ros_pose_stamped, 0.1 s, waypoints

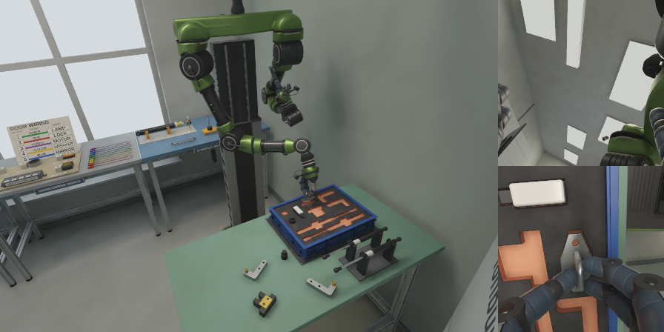R 417 171 133, -5 -2 -100, -99 -11 5, 3, tips 0 -11 145, 12 9 146, -12 9 147. L 183 128 638, 38 -37 85, -92 -9 37, 126, tips 0 75 145, 12 -74 147, -12 -74 147. Base. Camera 1339 -395 930, -82 25 -51, 33 94 -7
right_pose: {position: {x: 0.4170, y: 0.1707, z: 0.1327}, orientation: {x: 0.746, y: -0.665, z: -0.013, w: 0.023}}
right_gripper: {position: 0.0030}
right_thumb: {thumb_x: 0.0000, thumb_y: -0.0110, thumb_z: 0.1449}
right_index: {index_x: 0.0115, index_y: 0.0095, index_z: 0.1463}
right_middle: {middle_x: -0.0115, middle_y: 0.0089, middle_z: 0.1469}
left_pose: {position: {x: 0.1826, y: 0.1284, z: 0.6376}, orientation: {x: 0.275, y: -0.001, z: 0.684, w: 0.676}}
left_gripper: {position: 0.1261}
left_thumb: {thumb_x: 0.0000, thumb_y: 0.0752, thumb_z: 0.1454}
left_index: {index_x: 0.0115, index_y: -0.0741, index_z: 0.1465}
left_middle: {middle_x: -0.0115, middle_y: -0.0741, middle_z: 0.1465}
base: {forward: 0.0000, left: 0.0000, turn_left: 0.000}

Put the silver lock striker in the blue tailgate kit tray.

right_pose: {position: {x: 0.4176, y: 0.1744, z: 0.1252}, orientation: {x: 0.745, y: -0.664, z: -0.035, w: 0.053}}
right_gripper: {position: 0.0005}
right_thumb: {thumb_x: 0.0000, thumb_y: -0.0030, thumb_z: 0.1418}
right_index: {index_x: 0.0115, index_y: 0.0037, index_z: 0.1440}
right_middle: {middle_x: -0.0115, middle_y: 0.0017, middle_z: 0.1439}
left_pose: {position: {x: 0.1818, y: 0.1275, z: 0.6377}, orientation: {x: 0.274, y: -0.001, z: 0.684, w: 0.676}}
base: {forward: 0.0001, left: -0.0002, turn_left: 0.000}
